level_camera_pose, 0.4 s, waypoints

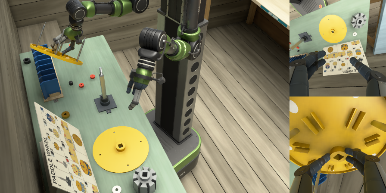R -425 952 1251, -65 69 -33, -49 -71 -50, 35, tips 0 -26 145, 12 25 146, -12 27 146. L -53 837 815, -35 94 0, 1 0 -100, 60, tips 0 39 145, 12 -38 147, -12 -38 147. Base. Camera 1230, 0 71 70, 100 1 0
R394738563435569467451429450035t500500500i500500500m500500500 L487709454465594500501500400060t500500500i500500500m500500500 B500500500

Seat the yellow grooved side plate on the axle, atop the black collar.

R402734553444569454476433430020t500522493i500490498m500477491
